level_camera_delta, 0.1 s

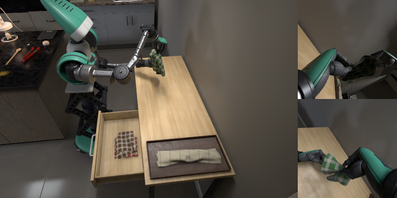R 76 652 1140, 0 100 0, 83 0 56, 0, tips 15 33 124, 23 47 124, 2 47 126, -13 47 121, -27 49 109. L 49 774 1201, 21 -47 -85, -97 0 -24, 0, tips 17 -40 125, 24 -50 126, 4 -48 126, -12 -46 122, -28 -49 109. Base. Camera 1863, 0 70 71, 100 0 0

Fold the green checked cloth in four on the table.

R500500500t502525490i496487494m502492495r500500500l500500500 Lt501472487i495514494m501508496r500500500l500500500 B500500500
